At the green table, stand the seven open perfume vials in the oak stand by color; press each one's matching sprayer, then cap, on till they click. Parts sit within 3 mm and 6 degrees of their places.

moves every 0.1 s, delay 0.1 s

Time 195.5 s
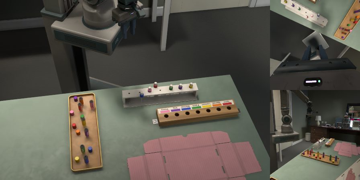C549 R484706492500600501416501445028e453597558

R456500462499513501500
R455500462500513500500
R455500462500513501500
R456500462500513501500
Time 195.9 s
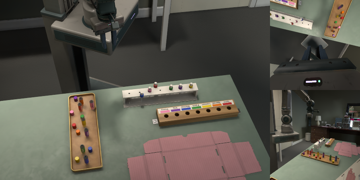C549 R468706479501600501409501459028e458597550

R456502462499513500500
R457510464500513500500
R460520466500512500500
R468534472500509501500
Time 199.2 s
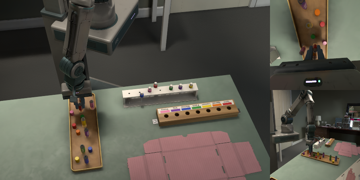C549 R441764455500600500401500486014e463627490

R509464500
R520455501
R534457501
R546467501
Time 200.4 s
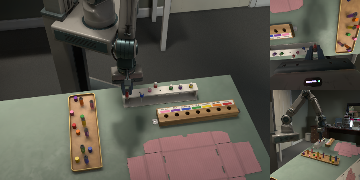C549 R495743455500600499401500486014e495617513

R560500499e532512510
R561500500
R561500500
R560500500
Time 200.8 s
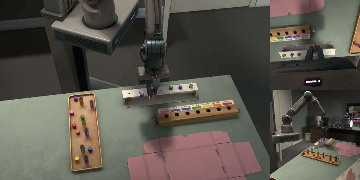C549 R520743455500600499401500486014e507622517

R560499499
R560499500
R560500500
R560500500
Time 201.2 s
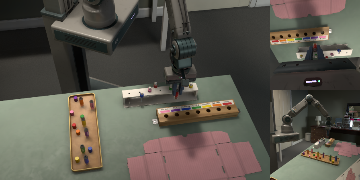C549 R544743455500600499401500485014e518630519

R560500499
R560499499
R560500499
R560501499
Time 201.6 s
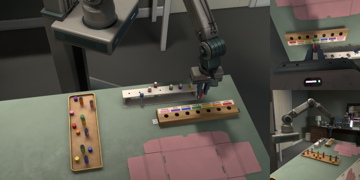C549 R569743455500600499401500485014e527640520

R559507499
R557514499
R547522499
R531527499
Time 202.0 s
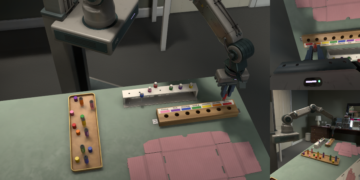C549 R592750455500600500401500485014e536658516

R514523499
R504513499
hold
R500499500500501500500
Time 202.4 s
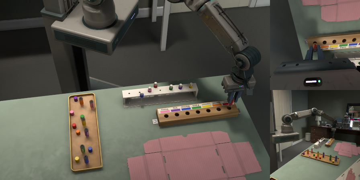C549 R595755454500600499401500485014e537665514

R500499500
hold
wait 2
R500504501
R500508501
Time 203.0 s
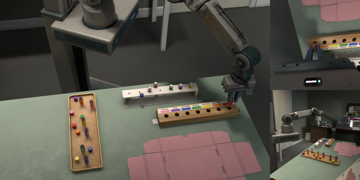C549 R595755454500600499401500486014e537665515

R500512501
R500513500
R500514500500500500504
R500513500
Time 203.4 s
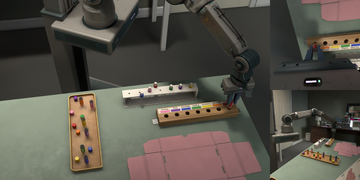C549 R595759455500600499401500486014e538668514

R500513500
R500512500
R500508500
R500503500
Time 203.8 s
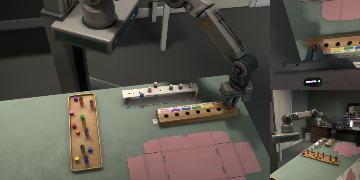C549 R595764455500600500401500486014e538671513

hold
hold
R500500500501500500514
hold
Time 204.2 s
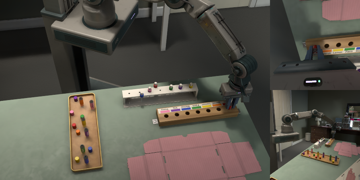C549 R595764455500600499401500486014e538671513

R500500500500500500500
hold
R500493501
R499480500
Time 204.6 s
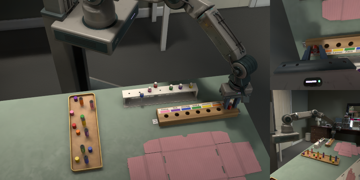C549 R595765455500600500401500486028e538670513

R490468500e496473509
R474463501
R458469503
R448480504
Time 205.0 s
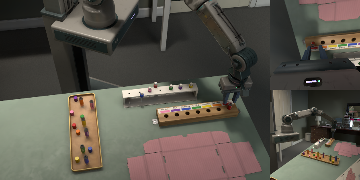C549 R588752455501600500401500486028e535655518

R443492504
R442498503500499501500
R442500503
R442500504
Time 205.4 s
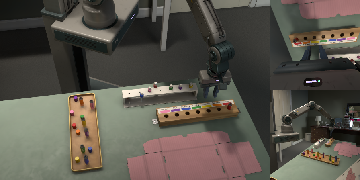C549 R566749456500600499401500485028e526639520

R442500503
R441500503
R441500503e478479497
R442499503
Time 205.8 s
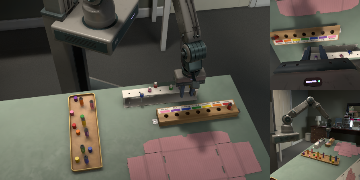C549 R542749457500600499401500485028e517629518

R442499503
R442500503
R441500503
R442500503
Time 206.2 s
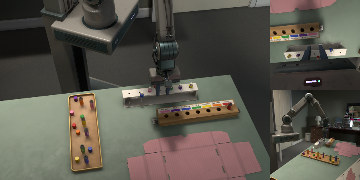C549 R519749459500600499401500485028e506622516

R442500503
R442500503
R441500503
R441500502
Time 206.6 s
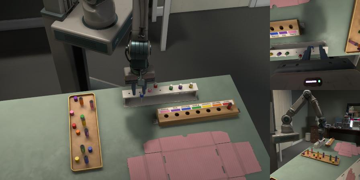C549 R495749460500600499401500486028e494618511

R442500502
R442500503
R442500503
R441500503
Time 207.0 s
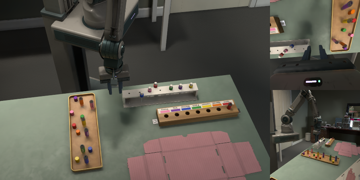C549 R472749461500600500401500486028e480615507

R442502503
R442506503
R451512503
R465518501e479512481
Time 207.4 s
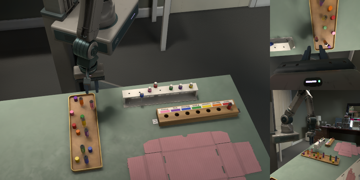C549 R448750463500600500401500486028e467616502

R482517501
R493510500
hold
hold
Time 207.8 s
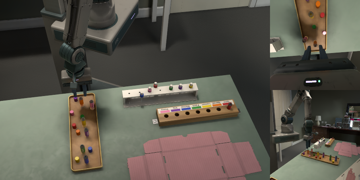C549 R441756463499600500401499486028e463619498

hold
R500500500
hold
hold
R500514500
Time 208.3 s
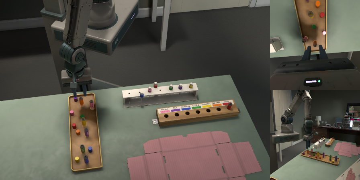C549 R441756463499600500401499486028e463619498

R500527500
R499528500
R499516499
R500506500
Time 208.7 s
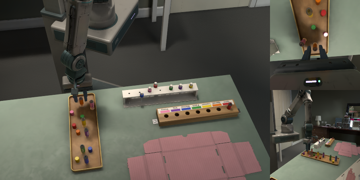C549 R441765463499600500401499486028e460624492

hold
hold
R500499500500500500481
hold
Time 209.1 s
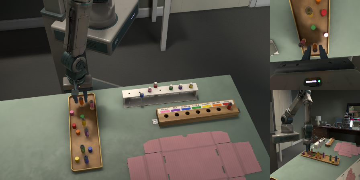C549 R441765463499600500401499486014e460624491

hold
hold
R500498500500500500494
R502486500
R505471500
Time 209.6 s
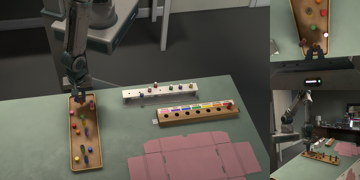C549 R441763463499600500401499486014e461623493

R515458500
R526455499
R540462497
R551474497
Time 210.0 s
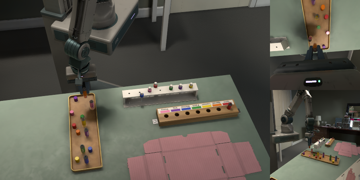C549 R451747462499600500401499486014e471614506

R558487496
R560495496
R561499496
R562500496
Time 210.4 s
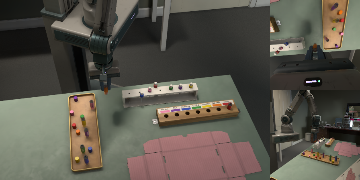C549 R474743460499600500401499486014e484613512

R562500496e533508509
R561501496e533510509
R561500496
R560500496
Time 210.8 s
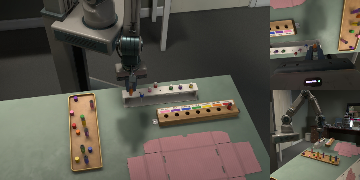C549 R499743459499600500401499486014e497617516

R561500496
R561500496
R561500496
R560500496
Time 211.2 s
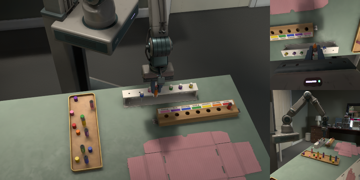C549 R524743457499600500401499486014e508622518

R560500496
R561500496
R561500496
R561501496
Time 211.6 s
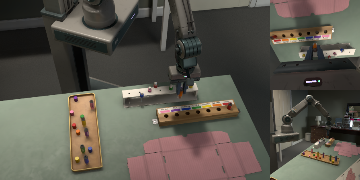C549 R548743456499600500401499485014e519631520

R560501496
R560503495
R558510496
R554518496
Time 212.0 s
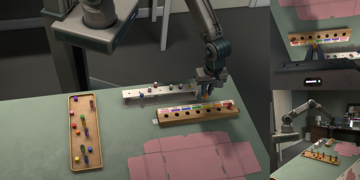C549 R575746454499600500401499485014e529644518

R539526497
R522527497
R508519499
hold
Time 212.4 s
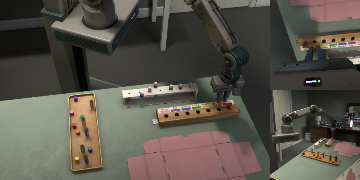C549 R584755453499600500401499485014e534657515

R500500500
hold
hold
hold
hold
